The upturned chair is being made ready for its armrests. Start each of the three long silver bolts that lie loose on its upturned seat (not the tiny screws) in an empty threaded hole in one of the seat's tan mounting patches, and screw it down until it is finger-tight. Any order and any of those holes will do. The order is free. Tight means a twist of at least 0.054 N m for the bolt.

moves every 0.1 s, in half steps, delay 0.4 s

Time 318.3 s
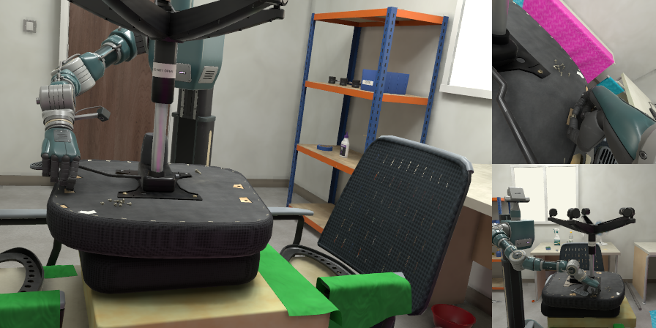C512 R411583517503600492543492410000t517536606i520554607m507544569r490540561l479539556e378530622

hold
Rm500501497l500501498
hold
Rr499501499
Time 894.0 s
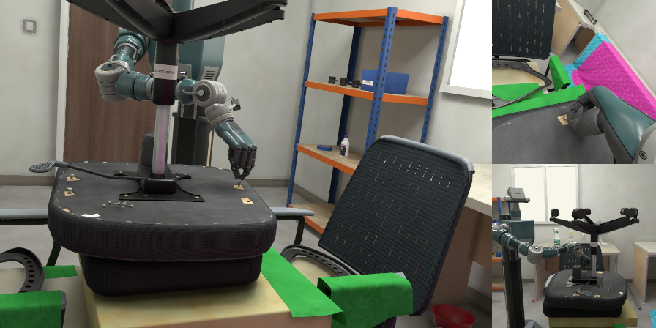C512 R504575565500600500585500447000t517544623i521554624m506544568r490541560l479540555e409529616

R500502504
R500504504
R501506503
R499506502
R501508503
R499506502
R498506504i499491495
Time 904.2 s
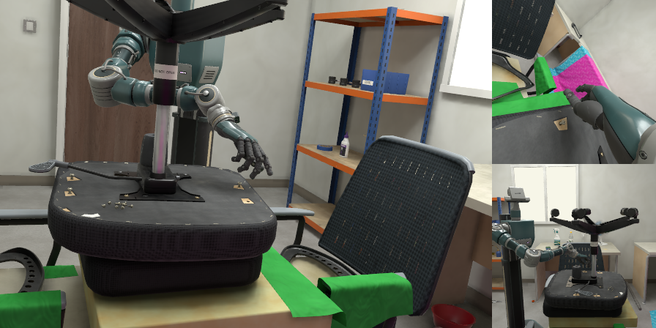C512 R505574565504595468584479449025t561591587i527636605m504626622r482605621l467571605e403533618

Rt485463513i493419523m501407484r506409501l512443509
Rt472455504i497430507m502425457r507411462l519425479
Rt472463495i500462498m501466458r506448451l516443459
Rt480475496
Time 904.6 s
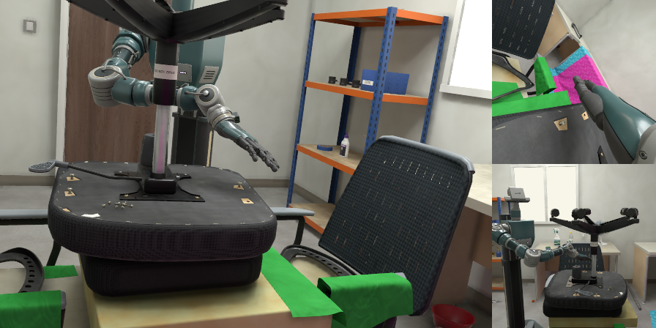C512 R505574565504595468584479449017t557600577i522630610m504633618r482638604l457616591e403533618

Rt490489496i500497499
Rt497497498i500498499m501500494r500500494l501500496
R499504502t498498498i500496499
R499510502i500496499r500501496
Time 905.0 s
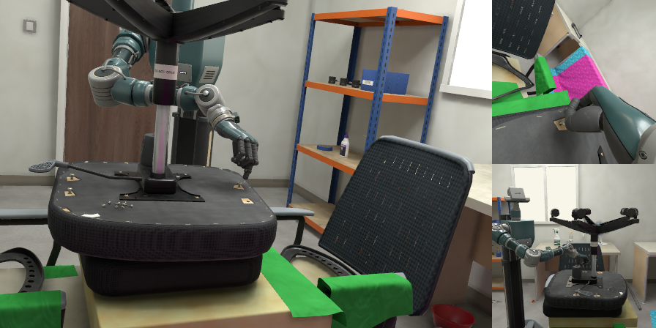C512 R505574565504595468584479449000t526549583i517554626m506544580r490540573l477539564e403533618

R499512502l500500499
R501508503i500498500
hold
hold
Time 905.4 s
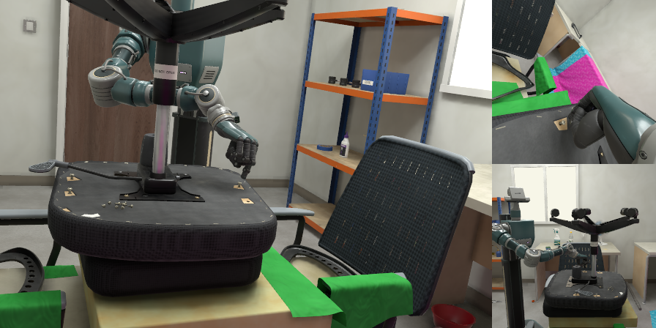C512 R505574565504595468584479449000t522545581i517550625m507544574r490540567l478539560e403533618

R499498502
hold
hold
hold
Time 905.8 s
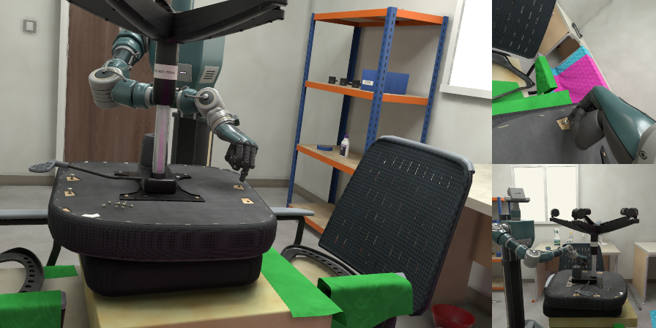C512 R505576565504595468584479449000t521544581i517547624m507544574r490541566l478538559e404534618

R499502502
R502506501
R502508501
R501506503
R497508501
R496510500i500502501
R494512500
R494516500
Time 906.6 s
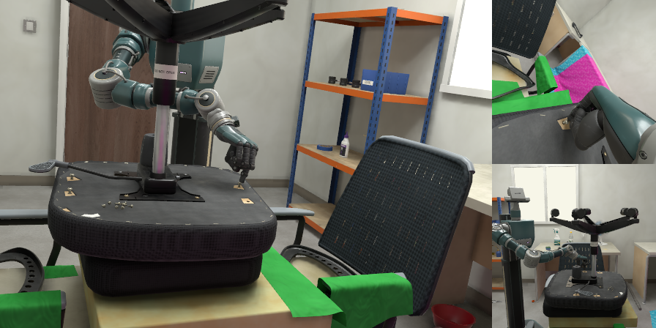C512 R506577564504595468584479449000t521544581i517547624m507544574r490541566l478538559e404535619

R493520497
R493524497501500503500
Ri500498499
R497506503
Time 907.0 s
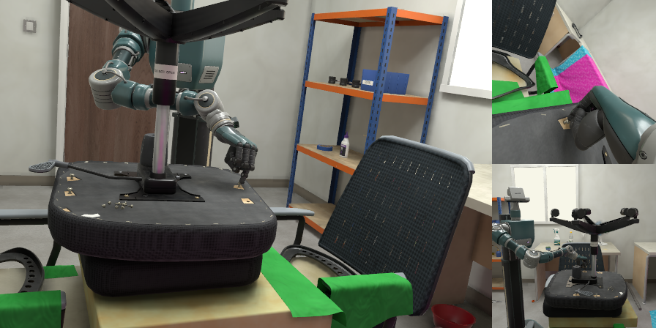C512 R505577564505595468584479450000t521544581i517548625m507544574r490541566l478538559e404535619

hold
Ri501492497
Ri501494499
hold
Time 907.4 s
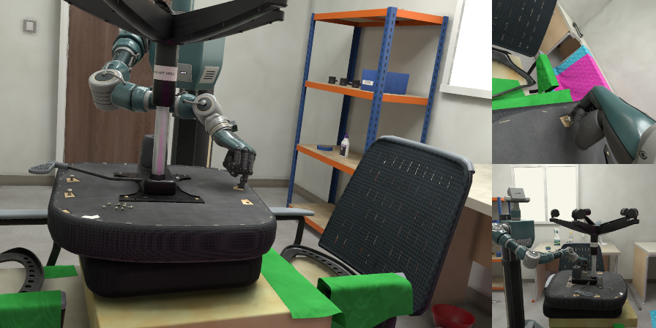C512 R505580564504595469584480450000t521544581i517552626m507544574r490541566l478538559e403536619

Ri501494498
hold
Ri501494498
Ri501493498
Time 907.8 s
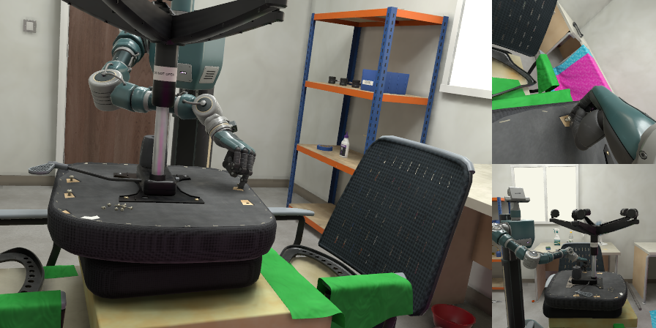C512 R504580564504595468584480450000t521544581i517551625m507544574r490541566l478538559e403536619

hold
R499496502i501494498
R501490503i501493497
R503484503i501493497
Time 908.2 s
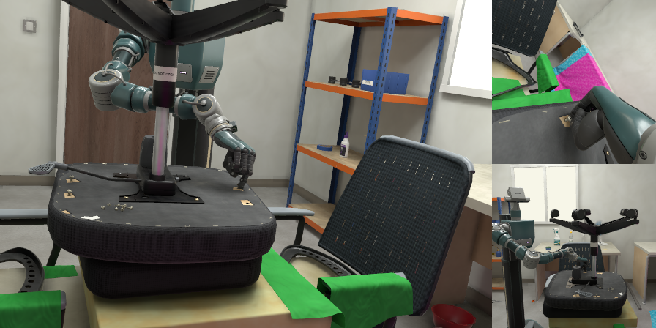C512 R504580564504595468584480450000t521544581i517551625m507544574r490541566l478538559e403536619

R502480505
R501478507i501494498
R498480510
R499488508i501496498
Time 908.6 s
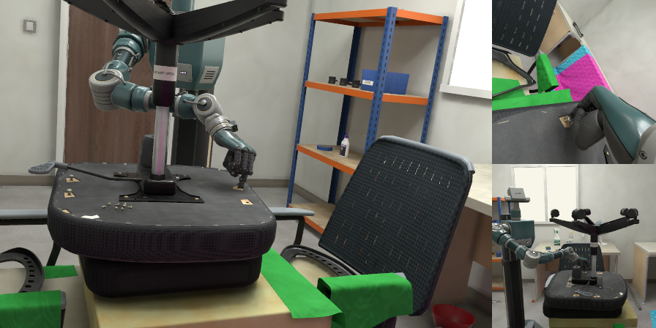C512 R505579563504595469584480449000t521544581i517548625m507544574r490541566l478538559e404535619

Ri500501500
R502496501
hold
Ri500502501
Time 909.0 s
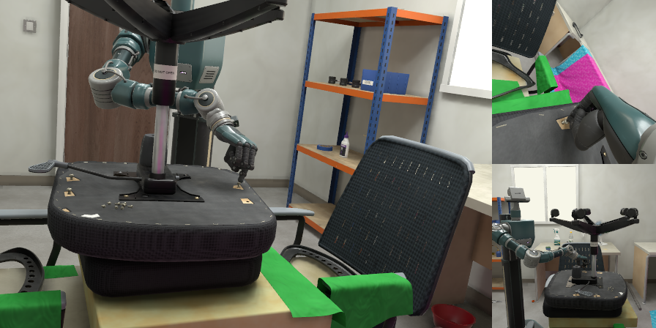C512 R505576565504595469584480450000t521544580i518544623m507544574r490541566l478538559e403534618

hold
hold
Ri499502501
Ri499502501
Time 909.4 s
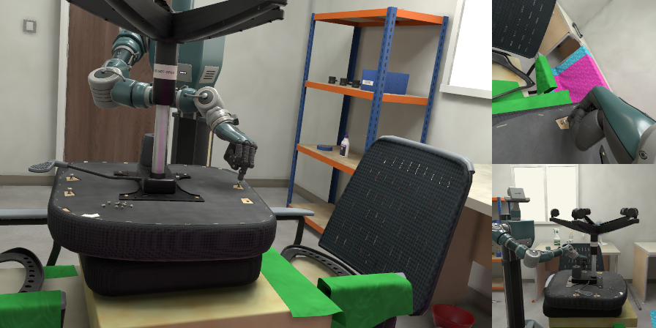C512 R505576564504595469584480450000t521543581i518544623m507544574r490541566l478538559e403534618

R499496502504504500500
R497492501509508499500
R498490499513514499500
R496494498520518500500
R496496498522522500500
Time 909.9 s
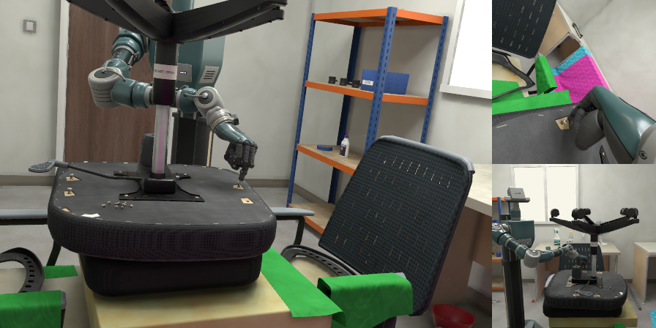C512 R505576565504595469584480449000t521544580i517547624m507544574r490541566l478538559e403534618

R494496498522522500500
R496494498522522499500
R494496500522520499500
R496496500520518500500e511486494
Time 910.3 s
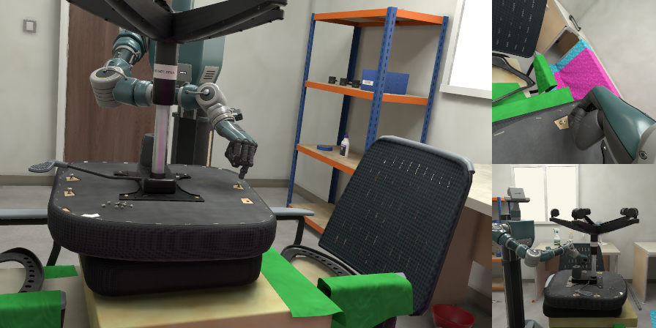C512 R504574565502598480578486439000t521544580i517548624m507544574r490541566l478538559e406533618

R496498500513514501500
R498498499506508500500e503484493
hold
hold
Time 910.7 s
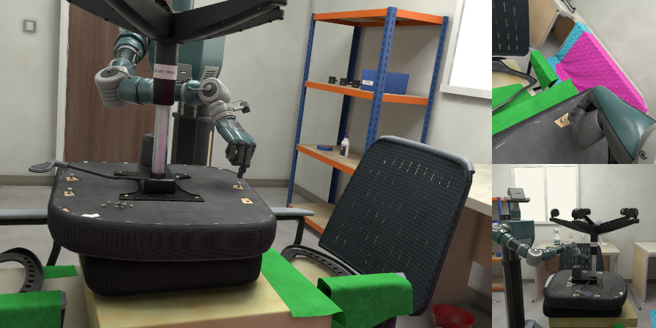C512 R503574565501600495568496427000t521544580i517548624m507544574r490541566l478538559e409532617

hold
Rt500500501i500502501
Rt499499513i498513503
Rt497486535i497533504
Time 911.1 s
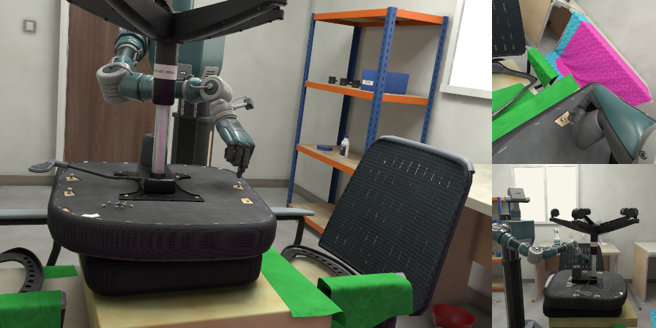C512 R503574565500600500564500423000t521544581i517548625m507544574r490541566l478538559e410530616

Rt495459542i498543502
Rt495447528i500541497l501500500
Rt497457508
Rt499481499i500517496
Rt500493499
Rt500497499l500501500
